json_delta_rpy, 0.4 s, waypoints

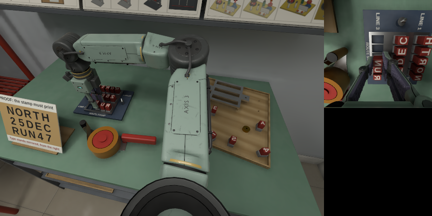R 602 382 862, 0 0 -100, 100 3 0, 21. Base. Head 12 49. Camera 232 16 1336, 64 14 -76, 21 -98 0

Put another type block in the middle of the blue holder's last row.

{"arm": {"position": {"x": -1.0, "y": 0.0, "z": -9.9}, "rotation": {"roll": 0.0, "pitch": -0.1, "yaw": 0.3}, "grip": 0.13}, "base": {"forward": -0.3, "left": 0.0, "turn_left": 0.0}, "head": {"pan": 0.4, "tilt": -0.8}}
